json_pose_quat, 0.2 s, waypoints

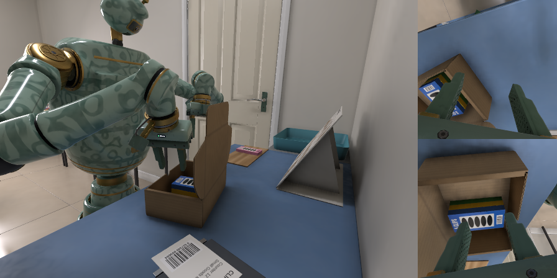R 458 -196 141, -11 39 -91, -97 -26 1, 44. L 391 99 150, 8 -23 -97, 62 77 -14, 58. Base. Camera 735 -601 328, -39 89 -24, 91 41 2
{"right": {"position": [0.458, -0.196, 0.141], "rotation": [0.124, -0.775, 0.597, 0.166], "gripper": 0.044}, "left": {"position": [0.391, 0.099, 0.150], "rotation": [0.077, 0.321, 0.939, -0.099], "gripper": 0.058}, "base": [0.000, 0.000, 0.000]}

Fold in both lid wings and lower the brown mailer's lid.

{"right": {"position": [0.462, -0.176, 0.106], "rotation": [0.116, -0.747, 0.641, 0.134]}, "left": {"position": [0.408, 0.101, 0.154], "rotation": [0.107, 0.387, 0.908, -0.118]}}
